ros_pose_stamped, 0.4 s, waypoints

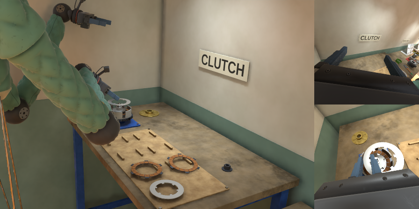R 733 291 949, 76 -12 -64, -15 -99 0, 22. L 720 351 1298, 74 -65 -18, -66 -75 2, 110. Camera -54 -1024 1416, 59 74 -31, 79 -61 4
right_pose: {position: {x: 0.7327, y: 0.2914, z: 0.9495}, orientation: {x: 0.903, y: -0.069, z: 0.423, w: 0.033}}
right_gripper: {position: 0.0221}
left_pose: {position: {x: 0.7199, y: 0.3515, z: 1.2981}, orientation: {x: 0.722, y: -0.264, z: 0.596, w: 0.233}}
left_gripper: {position: 0.1100}

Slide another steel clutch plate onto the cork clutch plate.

right_pose: {position: {x: 0.7410, y: 0.3096, z: 0.9497}, orientation: {x: 0.903, y: -0.067, z: 0.423, w: 0.031}}
right_gripper: {position: 0.0000}
left_pose: {position: {x: 0.7198, y: 0.3511, z: 1.2982}, orientation: {x: 0.718, y: -0.264, z: 0.600, w: 0.233}}
